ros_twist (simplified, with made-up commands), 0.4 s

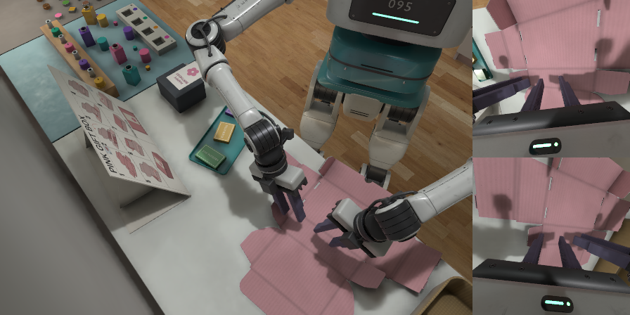R 531 -88 52, 11 38 -92, 26 88 39, 40. L 558 8 53, -12 -38 -92, 25 88 -40, 40. Base. Camera 932 -30 910, -49 -25 -84, -39 92 -5

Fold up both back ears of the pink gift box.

right_twist: {linear: {x: 0.003, y: 0.013, z: -0.042}, angular: {x: 0.08, y: -0.02, z: 0.00}}
right_gripper: {position: 0.040}
left_twist: {linear: {x: -0.004, y: -0.013, z: -0.043}, angular: {x: -0.07, y: 0.01, z: 0.00}}
left_gripper: {position: 0.040}
cmd_vel: {linear: {x: 0.000, y: 0.000}, angular: {z: 0.000}}
